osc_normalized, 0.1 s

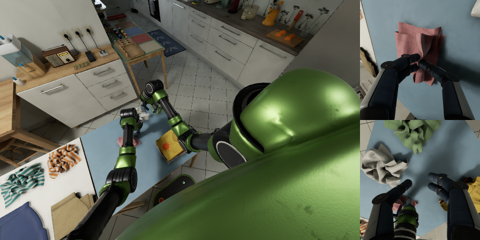R 627 -168 966, 0 -1 -100, -74 -67 0, 32, tips 0 -25 146, 12 24 147, -12 24 147. L 573 40 856, -3 56 -83, 5 -82 -56, 0, tips 0 7 142, 12 -8 145, -12 -8 145. Base. Camera 91 -41 1649, 43 -30 -85, -58 -82 0

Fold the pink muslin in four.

[0.000, 0.000, 0.000, 0.000, 0.000, 0.000, 0.49, 0.000, 0.000, 0.000, 0.000, 0.000, 0.000, 0.000, 0.000, 0.000, 0.004, -0.013, -0.013, -0.012, 0.001, 0.000, 0.99, 0.000, 0.009, 0.005, 0.000, -0.012, 0.000, 0.000, -0.009, 0.005, 0.000, 0.000, 0.000]
